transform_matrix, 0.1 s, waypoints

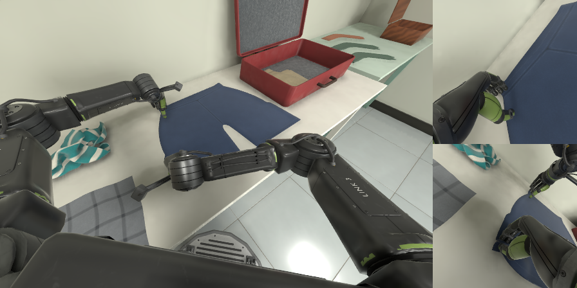R 309 177 16, -1 1 -100, 78 63 0, 5, tips 15 38 124, 21 59 125, 4 59 125, -13 54 122, -27 56 109. L 618 336 31, 3 1 -100, -91 -41 -3, 47, tips 15 -16 125, 21 -78 126, 4 -78 125, -13 -79 122, -27 -80 110. Base. Head 9 52. Camera 97 14 498, 61 9 -78, 15 -99 0
right matrix: -0.631 0.776 -0.006 0.309 0.776 0.631 0.011 0.177 0.012 0.003 -1.000 0.016; gripper: 0.005; thumb: 0.015 0.038 0.124; index: 0.021 0.059 0.125; middle: 0.004 0.059 0.125; ring: -0.013 0.054 0.122; little: -0.027 0.056 0.109
left matrix: 0.406 -0.914 0.030 0.618 -0.914 -0.405 0.013 0.336 0.000 -0.033 -0.999 0.031; gripper: 0.047; thumb: 0.015 -0.016 0.125; index: 0.021 -0.078 0.126; middle: 0.004 -0.078 0.125; ring: -0.013 -0.079 0.122; little: -0.027 -0.080 0.110
base: 0.000 0.000 0.000
head: 0.149 0.901

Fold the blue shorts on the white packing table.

right matrix: -0.637 0.771 -0.006 0.308 0.771 0.637 0.006 0.176 0.009 -0.001 -1.000 0.014; gripper: 0.006; thumb: 0.015 0.039 0.123; index: 0.021 0.057 0.125; ring: -0.013 0.055 0.121; little: -0.027 0.057 0.109
left matrix: 0.410 -0.912 0.029 0.610 -0.912 -0.410 0.013 0.333 0.000 -0.032 -0.999 0.032; gripper: 0.057; thumb: 0.015 -0.011 0.124; index: 0.021 -0.083 0.126; middle: 0.004 -0.083 0.125; ring: -0.013 -0.083 0.122; little: -0.027 -0.085 0.110
head: 0.141 0.900
